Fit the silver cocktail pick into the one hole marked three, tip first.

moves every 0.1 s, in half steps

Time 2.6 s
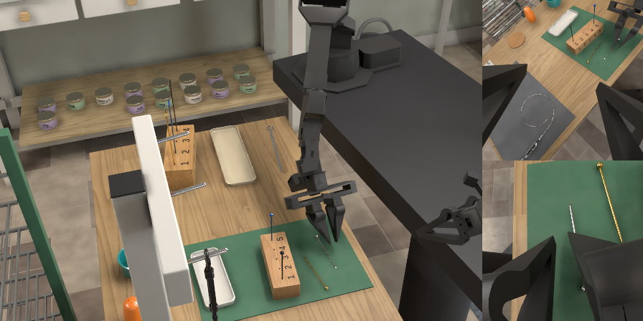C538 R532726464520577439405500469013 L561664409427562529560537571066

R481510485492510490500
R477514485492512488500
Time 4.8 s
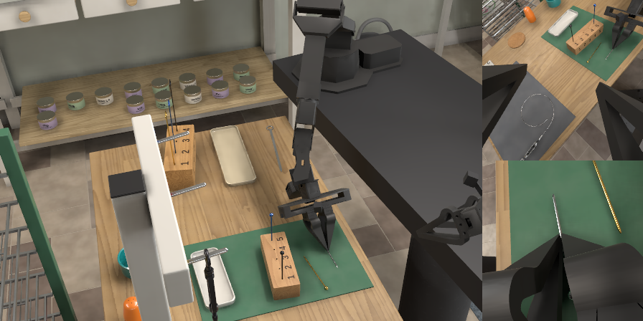C538 R529730465522576439404507474001 L561664409427562529560537571066

R483390479501474530500
R481390477503468538500
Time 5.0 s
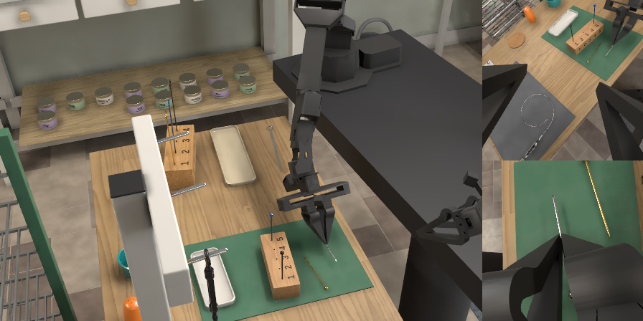C538 R528725465521579442405503470001 L561664409427562529560537571066

R481396479504464542500
R481400479506464544500
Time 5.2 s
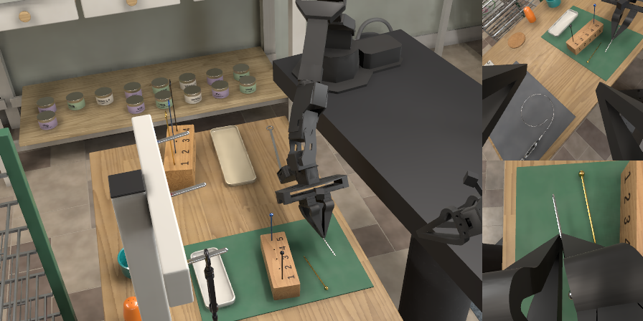C538 R526720464518583447408495462001 L561664409427562529560537571066

R479406481506464544500
R477408481506464544500
